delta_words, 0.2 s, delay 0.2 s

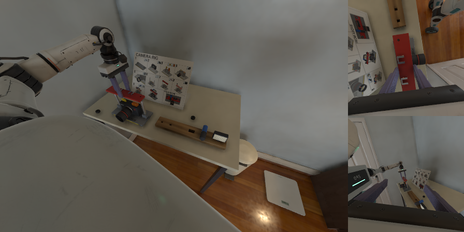R 354 167 106, -77 7 63, 61 34 71, 128. L -271 386 525, 1 100 0, -42 0 -91, 50. Base. Head 38 48. Camera 1362, 0 74 67, 100 0 0

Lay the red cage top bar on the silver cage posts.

R right 0 tipaway 0 L down 10 near 1 close 10 B500500500
